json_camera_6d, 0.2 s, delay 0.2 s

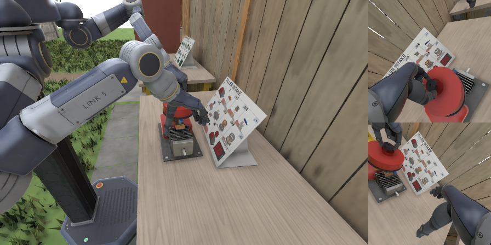R -2 9 497, -2 83 56, 80 -33 50, 96, tips 15 -12 123, 21 106 124, 4 107 126, -13 107 122, -28 105 102. L -27 -128 771, -2 82 57, -97 -14 18, 15, tips 16 -27 124, 14 -70 125, 7 -44 68, -9 -40 60, -21 -39 55. Base. Camera 606, 1 -83 -56
{"right": {"position": [-0.002, 0.009, 0.497], "rotation": [-0.598, -0.460, 0.656, 0.801, -0.327, 0.501], "gripper": 0.096, "thumb": [0.015, -0.012, 0.123], "index": [0.021, 0.106, 0.124], "middle": [0.004, 0.107, 0.126], "ring": [-0.013, 0.107, 0.122], "little": [-0.028, 0.105, 0.102]}, "left": {"position": [-0.027, -0.128, 0.771], "rotation": [-0.231, 0.552, -0.802, -0.973, -0.143, 0.181], "gripper": 0.015, "thumb": [0.016, -0.027, 0.124], "index": [0.014, -0.070, 0.125], "middle": [0.007, -0.044, 0.068], "ring": [-0.009, -0.040, 0.060], "little": [-0.021, -0.039, 0.055]}, "base": [0.000, 0.000, 0.000]}

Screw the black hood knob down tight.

{"right": {"position": [-0.003, 0.009, 0.497], "rotation": [-0.598, -0.460, 0.656, 0.801, -0.328, 0.501], "gripper": 0.096, "thumb": [0.016, -0.013, 0.123], "index": [0.022, 0.106, 0.125], "middle": [0.004, 0.107, 0.125], "ring": [-0.013, 0.107, 0.122], "little": [-0.028, 0.105, 0.102]}, "left": {"position": [-0.028, -0.128, 0.771], "rotation": [-0.531, 0.471, -0.704, -0.847, -0.305, 0.435], "gripper": 0.018, "thumb": [0.016, -0.023, 0.124], "index": [0.015, -0.071, 0.125], "middle": [0.007, -0.044, 0.069], "ring": [-0.009, -0.040, 0.061], "little": [-0.021, -0.039, 0.055]}, "base": [0.000, 0.000, 0.000]}
